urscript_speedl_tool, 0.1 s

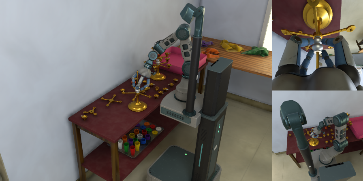R 12 1091 1899, -42 87 -27, -12 -35 -93, 42, tips 0 -30 157, 30 0 158, 0 31 158, -31 0 158. Base. Camera 1273, 0 51 86, 100 0 0

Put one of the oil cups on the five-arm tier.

speedl(in_tool([-0.005, 0.006, -0.011, 0.00, 0.00, 0.00]), a=5)
rq_move(178)
set_thumb([0.000, 0.000, 0.000])
set_index([0.000, 0.000, 0.000])
set_middle([0.000, -0.010, 0.005])
set_ring([0.016, 0.000, -0.001])
set_base([0.000, 0.000, 0.00])
